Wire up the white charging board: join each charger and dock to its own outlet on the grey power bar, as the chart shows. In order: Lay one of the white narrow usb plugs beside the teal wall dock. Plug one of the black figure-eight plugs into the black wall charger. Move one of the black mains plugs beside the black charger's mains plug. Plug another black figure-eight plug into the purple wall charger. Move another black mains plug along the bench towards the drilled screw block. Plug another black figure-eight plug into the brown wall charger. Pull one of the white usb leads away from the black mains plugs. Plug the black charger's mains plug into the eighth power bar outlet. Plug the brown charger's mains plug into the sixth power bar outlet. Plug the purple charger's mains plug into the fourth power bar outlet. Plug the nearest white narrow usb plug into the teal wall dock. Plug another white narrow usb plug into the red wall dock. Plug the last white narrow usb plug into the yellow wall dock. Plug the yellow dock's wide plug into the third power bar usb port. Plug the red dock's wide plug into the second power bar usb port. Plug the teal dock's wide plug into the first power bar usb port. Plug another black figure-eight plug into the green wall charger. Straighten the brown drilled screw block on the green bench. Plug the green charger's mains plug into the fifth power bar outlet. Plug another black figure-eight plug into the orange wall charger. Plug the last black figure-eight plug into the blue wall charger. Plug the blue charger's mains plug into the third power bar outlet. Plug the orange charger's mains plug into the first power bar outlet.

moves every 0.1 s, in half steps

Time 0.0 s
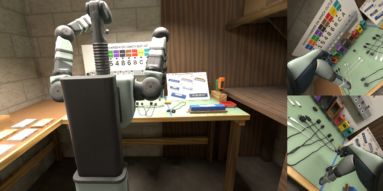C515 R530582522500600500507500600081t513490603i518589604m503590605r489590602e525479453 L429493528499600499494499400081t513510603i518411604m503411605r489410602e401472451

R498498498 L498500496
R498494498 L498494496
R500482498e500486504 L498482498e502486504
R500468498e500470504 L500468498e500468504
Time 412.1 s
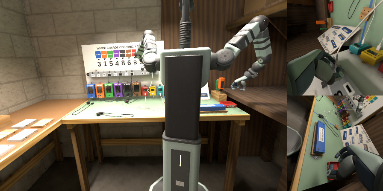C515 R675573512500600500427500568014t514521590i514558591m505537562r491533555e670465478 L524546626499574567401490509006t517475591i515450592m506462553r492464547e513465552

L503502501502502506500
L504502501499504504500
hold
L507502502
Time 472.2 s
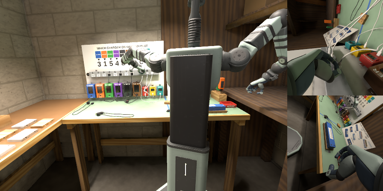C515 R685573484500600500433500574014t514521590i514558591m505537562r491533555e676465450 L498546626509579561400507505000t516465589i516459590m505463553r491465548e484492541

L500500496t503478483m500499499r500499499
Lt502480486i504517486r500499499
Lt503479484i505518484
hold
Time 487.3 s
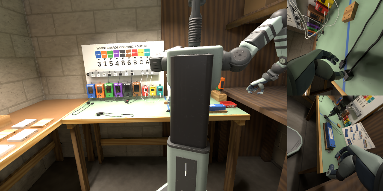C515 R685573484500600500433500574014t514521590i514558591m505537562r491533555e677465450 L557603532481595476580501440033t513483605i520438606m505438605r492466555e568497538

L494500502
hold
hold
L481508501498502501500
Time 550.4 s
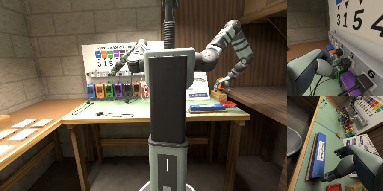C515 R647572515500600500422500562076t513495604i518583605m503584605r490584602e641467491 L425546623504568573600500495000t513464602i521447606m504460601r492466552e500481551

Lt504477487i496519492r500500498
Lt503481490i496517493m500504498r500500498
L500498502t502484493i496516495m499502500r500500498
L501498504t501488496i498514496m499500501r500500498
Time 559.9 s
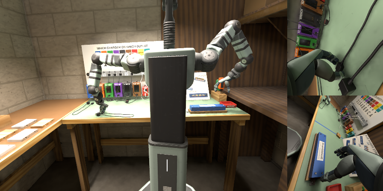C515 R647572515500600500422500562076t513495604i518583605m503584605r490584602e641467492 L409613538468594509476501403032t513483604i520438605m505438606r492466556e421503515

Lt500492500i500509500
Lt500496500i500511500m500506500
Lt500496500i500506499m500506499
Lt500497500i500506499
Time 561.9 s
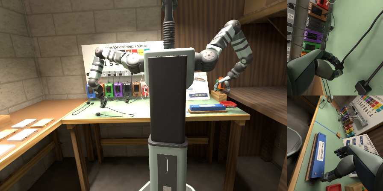C515 R647572515500600500422500562076t513495604i518583605m503584605r490584602e641467492 L413599542469594511468500405016t511476604i520448606m506447605r492465547e428492522

L554480549500536500500t502485496i499506498m499507497
L547474553500538500500t502484496i499507498m499508497
L541452552500538500500
L544434547500538500500
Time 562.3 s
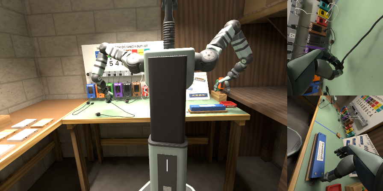C515 R647572515500600500422500562076t513495604i518583605m503584605r490584602e641467492 L423592553473594518444500417016t511476604i520448606m505447605r492464547e435485528

L546432541500534500500t502485496
L532452523500522500500t502487496i499506498
Lm500507497
Lt502488496
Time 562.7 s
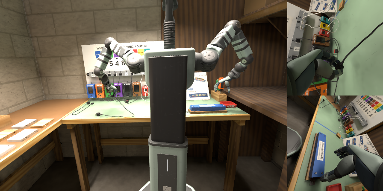C515 R647573515499600500422500562076t513495604i518583605m503584605r490584602e641467492 L430583559476594522431499428016t511476604i520447606m505447605r492464547e443478531

Li500505498
L498500499t502487496i499506498
Lt502484495i499507498m500508497
L502498500t503482494i499508497m499509496
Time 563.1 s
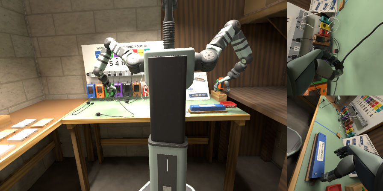C515 R647572515500600500422500562076t513495604i518583605m503584605r490584602e641467491 L430583559476594522431500428016t512476604i520447605m505447605r492464547e442478531

L504498499t503481494i499509497
Lm499509496
L500500498
hold
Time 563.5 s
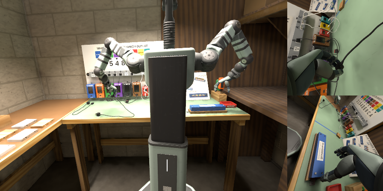C515 R647572515500600500422500562076t513495604i518583605m503584605r490584602e641467491 L430583559476594522431500428016t512476604i520448605m505447605r492464547e443478531

hold
hold
B500502500
B500508499
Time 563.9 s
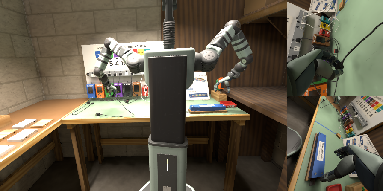C515 R647572515499600500422500562076t513495604i518583605m503584605r490584602e640467492 L430583559476594522431500427016t512476604i520448605m505447605r492464547e442478531

B500517498
B499527496
B499535495
B499543494
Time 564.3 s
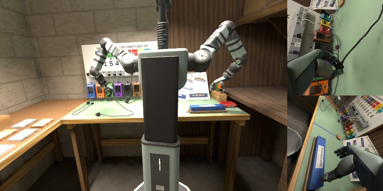C515 R638573516499600500422500563076t513495604i518583605m503584605r490584602e631467493 L422583562476594523430500428016t512476604i520448605m505447605r492464547e433478534

B500550494
B499555493
B499560492
B499563492
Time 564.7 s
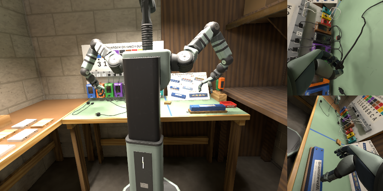C515 R615573519499600500424500565076t513495604i518583605m503584605r490584602e610467495 L399583570477594523429500430016t513476604i520448605m505447605r492464547e413478541

B499566492
B499567492
B499565491
B499563492
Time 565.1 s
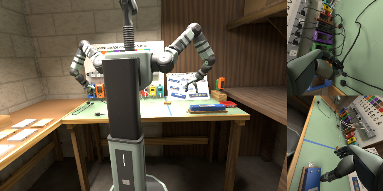C515 R592572523500600500425500567076t513495604i518583605m503584605r490584602e584467500 L377583579477595524427500431016t513476604i520448605m505447605r492464547e389478550

B499559492
B499555493
Lt502482494m500508497 B499549493
B499542495
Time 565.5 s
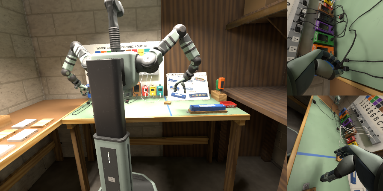C515 R568572527500600500427500568076t513495604i518583605m503584605r490584602e562467504 L355583588478595524426500433016t513476604i520448605m505447605r492464547e368478558

B500534496
B500526497
B500517497
hold
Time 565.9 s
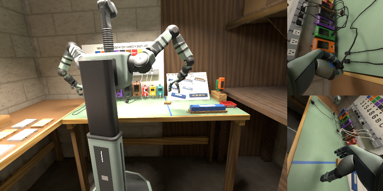C515 R559572529500600500428500569076t513495604i518583605m503584605r490584602e552467506 L347584592478595524425500434016t513476604i520448605m505447605r492464547e358478562

hold
hold
L521502508500512500500 B500500500
L537512524500524500500
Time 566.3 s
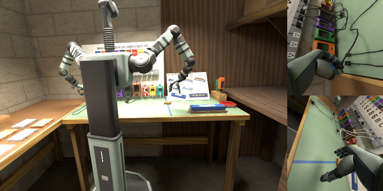C515 R560573528499600500428500569076t513495604i518583605m503584605r490584602e551467506 L350584593479594526422500438016t513476604i520448605m505447605r492464547e358478563

L551528540500530500500
L560540550500532500500
L569544549500536500500
L569542543500538500500t503480493m499509496
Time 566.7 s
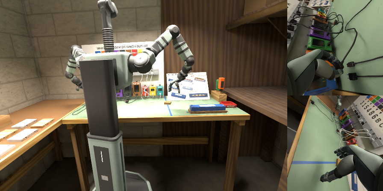C515 R560572529500600500428500569076t513495604i518583605m503584605r490584602e551467506 L361591602485595529410499456016t513476604i520448605m505447605r492464547e361484569

L562532530500538500500t504478492i498510497m499510496
L554524518502538499500t504476490i498512496m499511495
L545516510502538499500t503479492i498511496m500510496
L540510508500538500500t502484495i499509497m500508497
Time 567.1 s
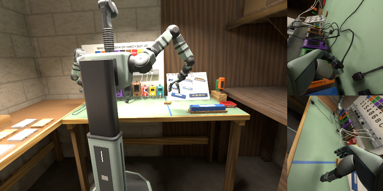C515 R560572529500600500428500569076t513495604i518583605m503584605r490584602e551467506 L374597607495594533401500485015t514475604i519447606m505447605r492464547e365490574

L537506524500536500500t501484495
L535504543500532500500t501484495m500507497
L524502553500522500500t501485495
L512500551500510500500i499508497
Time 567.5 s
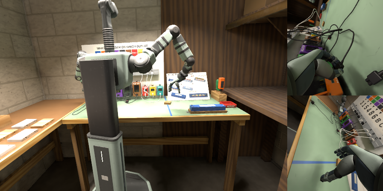C515 R560572529500600500428500569076t513495604i518583605m503584605r490584602e551467506 L381598616501595533400500505016t514476604i520447605m506447605r492464547e369495578

L504498530i499508498
L499496509t501484495
Lt501483494i499509497m499508497
L499498498
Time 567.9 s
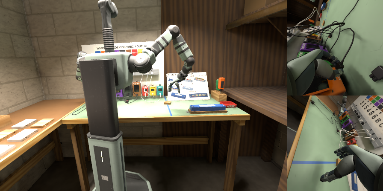C515 R560572529500600500428500569076t513495604i518583605m503584605r490584602e551467506 L381598619501595533400500505016t514475604i520447606m506447605r492464547e369496578

hold
hold
L500500506500502500500
L498500513499504498500
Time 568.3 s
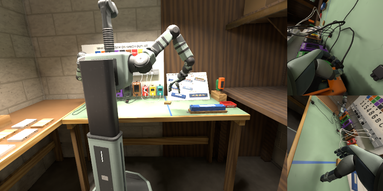C515 R560572529500600500428500569076t513495604i518583605m503584605r490584602e551467506 L381598620502594533400500505016t514475604i520447605m505447605r492464547e369497578

L498500520499506498500
L498500520499506498500t501482494i498510497
L499498517
L502498512
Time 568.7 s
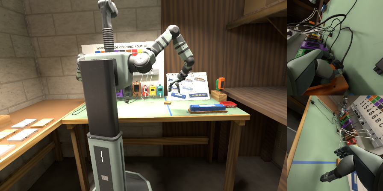C515 R560572529500600500428500569076t513495604i518583605m503584605r490584602e551467506 L381599625504595532400501509016t513475604i519447605m505447605r492464547e368501579

L502500506
L503502501
L504502499
hold
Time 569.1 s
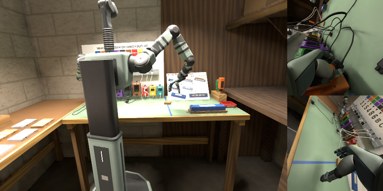C515 R560572529500600500428500569076t513495604i518583605m503584605r490584602e551467506 L381599625504595532400501509016t514475604i519447606m505448605r492464547e368502579

L501498502
L497496505t500483494
L496494508501500496500t500480493i499511496m500509496
L494494508502500493500t500478492i499512496m500510496
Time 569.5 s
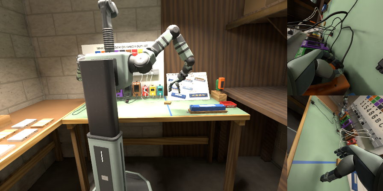C515 R560572528499600500428500569076t513495604i518583605m503584605r490584602e551467506 L381598626506595532400503509016t514475604i520447605m506447605r492464547e367502578

L499498509502500499500t500476490i498513495m499511495
L501500508501500508500m499511495
L502500508501500510500t500477491
Lt500477491
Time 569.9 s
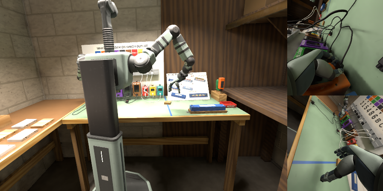C515 R560572528500600500428500569076t513495604i518583605m503584605r490584602e551467506 L381599626503595532400500509015t514475604i519446605m505447605r492464547e368502579

hold
hold
L499500503t499483494i499510497m499508497
L500500500t500494498i500503499m500503499
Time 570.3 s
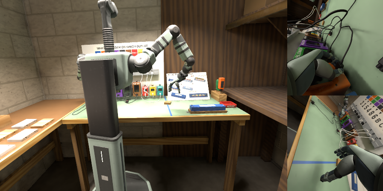C515 R560572528500600500428500569076t513495604i518583605m503584605r490584602e551467506 L381599626502595532400499509016t514475604i519446605m505447605r492464547e369502579

Lt500501500i500499500m500499500
L502500499
L499502492508498499500i500499500m500499500
L496504482516498499500t499500500i500499500m500499500
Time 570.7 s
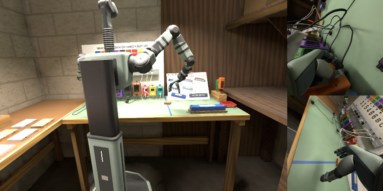C515 R560572529500600500428500569076t513495604i518583605m503584605r490584602e551467506 L381599626502593536400499508019t514477604i519445605m506446605r492464547e369501579

L496504476520498498500t500502500i500497500m500497500
L496504476520498498500
L497504478522498497500
L497506478522498497500t499500500m500498500r500501503
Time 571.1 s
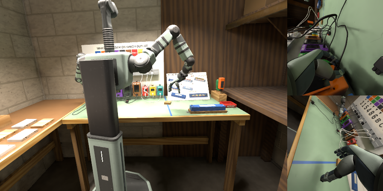C515 R560572529500600500428500569076t513495604i518583605m503584605r490584602e551467506 L380600622503587550400500507024t514479604i519442605m506443605r492464547e367500578

L499506477520498498500t499500500m500499500r500501504
L497506478518498498500i501501500r500501504
L498502486512498498500t499500500r500501504
Lr500501504
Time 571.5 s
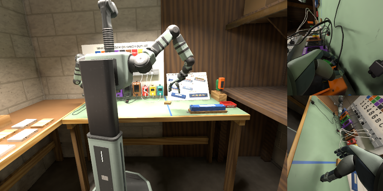C515 R560572529500600500428500569076t513495604i518583605m503584605r490584602e551467506 L380601619503581559400500505024t513479604i520443605m506442605r492466552e364501577

L501498497
Lr500500502
Li500502500m500502500
L499498498500502500500t500496501i500505500m500505500r500500501
L501498496i500505500m500505500
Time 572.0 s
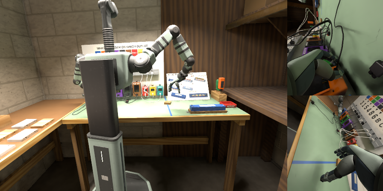C515 R560572529500600500428500569076t513495604i518583605m503584605r490584602e551467506 L380601619503581559400500506021t513478604i520445606m506444605r492466555e364501577

Lt500496500i500506500m500505500
Lt500494500i500506500m500505500
L500498500t500494500i500506500m500505500
Li500506500m500506500
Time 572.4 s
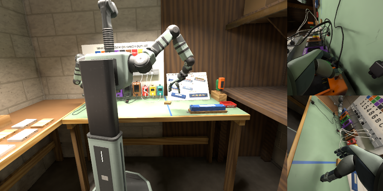C515 R560572529500600500428500569076t513495604i518583605m503584605r490584602e551467506 L380601619504581559400500506010t513473605i520451606m506449606r492466555e364501577

L499498504t500495500i500506500m500506500
L500496506t499494500i500505500m500500499
L501494510t499494499
L501494515t501483493i497509496m499510495r500500499
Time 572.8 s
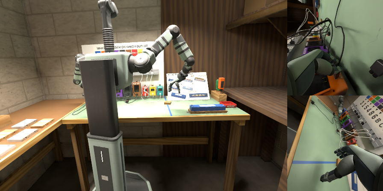C515 R560572528500600500428500569076t513495604i518583605m503584605r490584602e551467506 L380601620503581558400500506001t513468605i520457606m506452605r492466555e365501577

L502494518t504470483i495517492m498519491r500500497
L503494522t506461472i493522487m497525486
L500498525i494519489m497523487
L494500527t506463474r500500498
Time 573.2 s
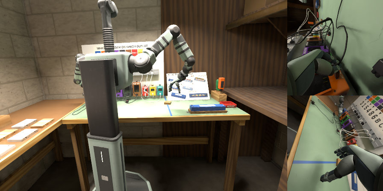C515 R560572528499600500427500569076t513495604i518583605m503584605r490584602e551467506 L381600620504582557400500507000t513464603i519461604m506453605r492466553e365501577

L495498529504498501500r500500498
L499496530r500500498
Lr500500498
L497496524
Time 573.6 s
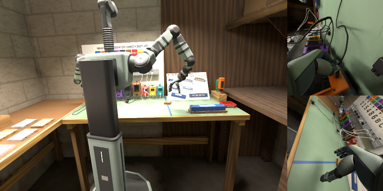C515 R560572528500600500427500569076t513495604i518583605m503584605r490584602e551467506 L381600621504582557400500507000t513464603i520461604m506453605r492466550e365501577

Lr500500498
hold
hold
L501498510t505468479i495514492m497520489
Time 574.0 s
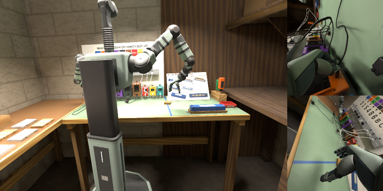C515 R560572528499600500428500569076t513495604i518583605m503584605r490584602e551467506 L380600621504582557400500507000t513464603i520461604m506453605r492466548e365502577

L502498499t502486492i499501499m499507496r500500503
L503498497t500510500i501485501m500491500r500500506
L503496495t499519501i502478502m500485500r500500506
L502484487t499522501i500477500m500483500r500500504
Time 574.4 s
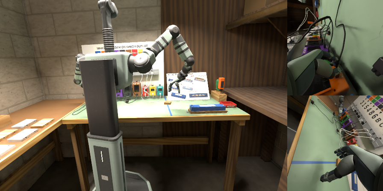C515 R560572529500600500428500569076t513495604i518583605m503584605r490584602e551467506 L381600621503581559400500506018t513475604i521445606m506444605r492466554e365501578

L498472473t499516501i499487500m499487501r500500502
L486464464t500506500i499496499m499496500
L474462464t500500501m499501500
L459470471t500498500m500502500
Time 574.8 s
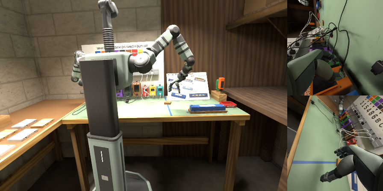C515 R560572529499600500428500569076t513495604i518583605m503584605r490584602e551467506 L377593615503581559400500506035t512485605i520438605m505437605r492466555e364494575

L453480478
L466490486
hold
hold
